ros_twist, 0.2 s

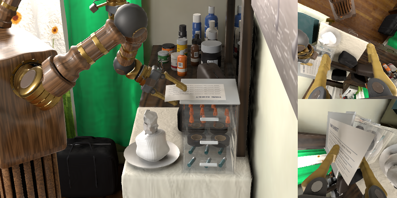R 504 -272 517, 68 -52 -53, -42 32 -85, 44. L 429 -14 671, 0 1 -100, 0 100 1, 100. Camera -400 -1506 1223, 49 76 -43, 84 -55 -3

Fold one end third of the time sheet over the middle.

right_twist: {linear: {x: 0.000, y: 0.000, z: 0.000}, angular: {x: 0.00, y: 0.00, z: 0.00}}
right_gripper: {position: 0.032}
left_twist: {linear: {x: 0.000, y: 0.000, z: 0.000}, angular: {x: 0.00, y: 0.00, z: 0.00}}
left_gripper: {position: 0.100}
